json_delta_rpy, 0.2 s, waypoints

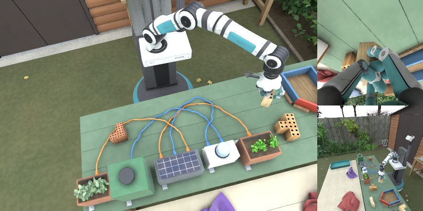R 605 472 132, 12 13 -98, 1 99 13, 50, tips 0 30 96, 7 -6 147, 16 22 108, -23 35 146, 16 4 113. Base. Camera 1044 -46 1028, -48 -1 -88, 16 98 -10

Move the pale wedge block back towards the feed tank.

{"arm": {"position": {"x": -2.4, "y": -0.2, "z": 23.8}, "rotation": {"roll": 0.0, "pitch": 0.1, "yaw": 0.0}, "grip": 0.22, "thumb": {"thumb_x": 0.0, "thumb_y": -2.4, "thumb_z": 4.9}, "index": {"index_x": -8.1, "index_y": 6.7, "index_z": -5.3}, "middle": {"middle_x": 0.4, "middle_y": 0.6, "middle_z": 0.3}, "ring": {"ring_x": 6.0, "ring_y": -7.7, "ring_z": -2.9}, "little": {"little_x": 2.7, "little_y": 1.6, "little_z": -6.2}}, "base": {"forward": 0.4, "left": -0.3, "turn_left": 0.0}}
